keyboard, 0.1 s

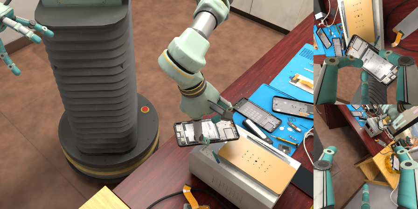R -328 510 680, 74 62 -25, -24 -11 -96, 142, tips 0 -82 147, 71 41 147, -71 41 147. L 135 620 506, 36 93 6, -32 19 -93, 52, tips 0 44 147, 13 -8 127, -36 -23 145. Camera 822, 0 73 68, 100 0 0

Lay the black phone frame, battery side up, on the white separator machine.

L> d10 s5 e4 x15
